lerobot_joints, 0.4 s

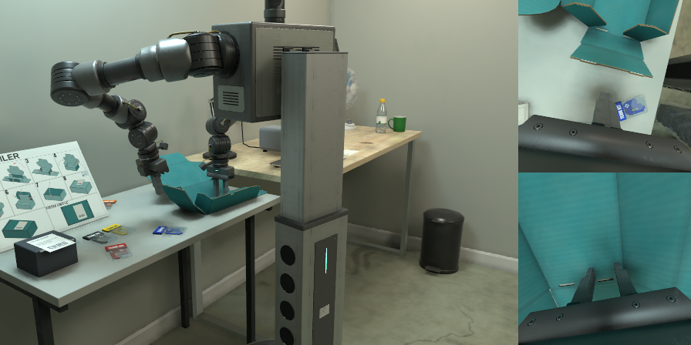R joints 72 7 -121 81 -55 -14 62, 456 -96 15, 0 -1 -100, 98 21 0, 35. L joints 77 47 -115 121 -49 -22 73, 374 235 115, 3 -24 -97, -99 -14 1, 0. Torso joints 884. Base. Camera -986 1016 568, 71 -66 -25, -68 -74 0
{"right_j1.pos": 71.7, "right_j2.pos": 7.5, "right_j3.pos": -120.6, "right_j4.pos": 81.4, "right_j5.pos": -55.1, "right_j6.pos": -13.5, "right_j7.pos": 62.4, "right_grip.pos": 31, "left_j1.pos": 76.6, "left_j2.pos": 46.7, "left_j3.pos": -115.3, "left_j4.pos": 121.2, "left_j5.pos": -48.6, "left_j6.pos": -21.5, "left_j7.pos": 72.7, "left_grip.pos": 0, "t1.pos": 884.0, "forward.pos": 0.0, "left.pos": 0.0, "turn_left.pos": 0.0}

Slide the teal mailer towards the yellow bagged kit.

{"right_j1.pos": 70.8, "right_j2.pos": 7.2, "right_j3.pos": -121.0, "right_j4.pos": 80.3, "right_j5.pos": -54.4, "right_j6.pos": -13.6, "right_j7.pos": 61.9, "right_grip.pos": 32, "left_j1.pos": 73.1, "left_j2.pos": 53.4, "left_j3.pos": -109.8, "left_j4.pos": 118.9, "left_j5.pos": -41.1, "left_j6.pos": -9.0, "left_j7.pos": 110.5, "left_grip.pos": 42, "t1.pos": 883.7, "forward.pos": 0.0, "left.pos": 0.0, "turn_left.pos": 0.0}
